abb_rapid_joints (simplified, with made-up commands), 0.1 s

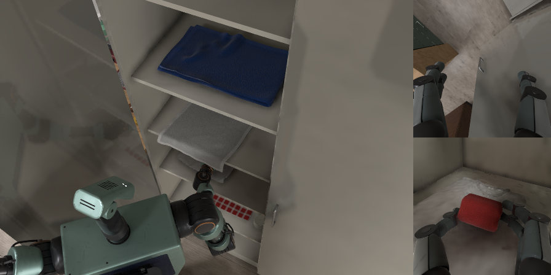R joints -3 10 83 -60 -32 157, 571 -428 56, 79 -52 -33, -48 -85 19, 68, tips 0 -46 145, 12 43 146, -12 36 146. L joints 15 128 136 -52 75 -54, 314 327 441, 0 0 -100, 0 -100 0, 126, tips 0 75 145, 12 -74 147, -12 -74 147. Torso joints 786. Camera -436 -177 1691, 55 -11 -83, -29 -96 -6
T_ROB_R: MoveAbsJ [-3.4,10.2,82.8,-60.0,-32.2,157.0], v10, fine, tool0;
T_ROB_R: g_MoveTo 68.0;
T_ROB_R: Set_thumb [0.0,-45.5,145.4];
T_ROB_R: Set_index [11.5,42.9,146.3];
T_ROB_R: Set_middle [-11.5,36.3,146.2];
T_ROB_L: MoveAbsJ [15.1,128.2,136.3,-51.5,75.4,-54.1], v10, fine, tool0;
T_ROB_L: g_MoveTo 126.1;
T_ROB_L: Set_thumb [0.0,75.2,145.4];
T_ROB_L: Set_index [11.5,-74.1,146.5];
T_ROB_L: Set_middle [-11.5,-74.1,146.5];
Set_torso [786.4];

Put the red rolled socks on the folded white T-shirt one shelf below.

T_ROB_R: MoveAbsJ [-3.2,10.2,82.0,-60.8,-31.9,157.9], v40, fine, tool0;
T_ROB_R: g_MoveTo 54.1;
T_ROB_R: Set_thumb [0.0,-46.5,145.4];
T_ROB_R: Set_index [11.5,41.9,146.3];
T_ROB_R: Set_middle [-11.5,35.3,146.2];
T_ROB_L: MoveAbsJ [15.0,128.4,136.2,-51.4,75.3,-54.2], v10, fine, tool0;
